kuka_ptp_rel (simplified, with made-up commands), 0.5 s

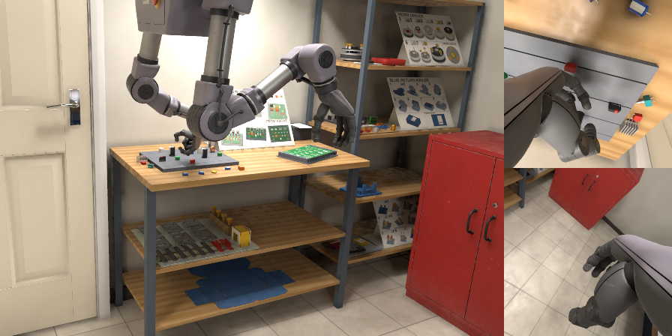R joints -15 3 140 0 -100 0, 313 -287 283, -21 -5 -98, 98 0 -21, 60, tips 15 9 125, 24 84 126, 5 84 125, -14 85 122, -36 84 110. L joints -13 15 83 -21 -85 -28, 201 516 93, -63 71 -31, -48 -4 88, 11, tips 15 -29 109, 23 -65 110, 5 -44 74, -11 -40 66, -27 -37 59. Torso joints 659. Base. Camera -538 -1322 564, 49 83 -27, 87 -50 6

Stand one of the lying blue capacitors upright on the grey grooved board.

R: GRIP(60.2)
L: PTP_REL {A1 10.84, A2 -0.38, A3 -7.22, A4 27.81, A5 -13.45, A6 -39.18}
